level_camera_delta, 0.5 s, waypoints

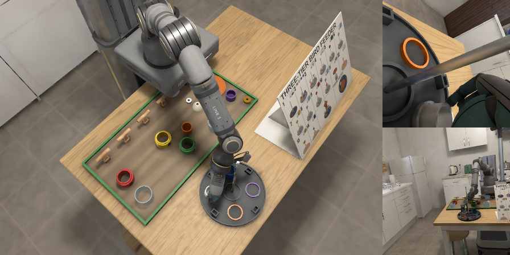R 4 967 274, -25 97 5, -20 0 -98, 22, tips 12 15 104, 12 62 106, 5 37 53. Base. Camera 1001, -6 88 47, 100 7 0

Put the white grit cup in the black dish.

R501501500500500500502t500499500i500501500m500499500 B500500500
